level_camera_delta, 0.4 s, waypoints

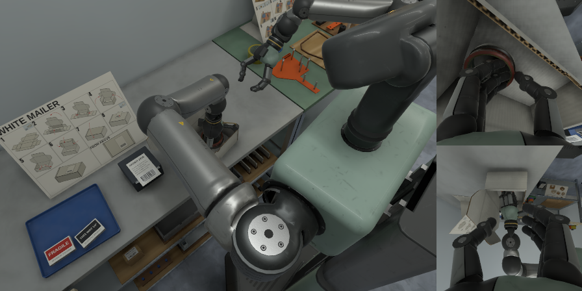R 102 741 773, -54 69 -47, 74 14 -65, 46, tips 0 -33 145, 23 31 147, 0 31 146, -23 31 147. L -44 925 634, -9 100 1, -16 0 -99, 5, tips 0 18 145, 23 -16 147, 0 -5 145, -23 -11 146. Base. Camera 961, -1 83 56, 100 2 0

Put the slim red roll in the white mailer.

R500500500500500500499t500500500i500500500m500500500r500499500 L500495500500500500512t500507499i500492499m500490500r500490500 B500500500
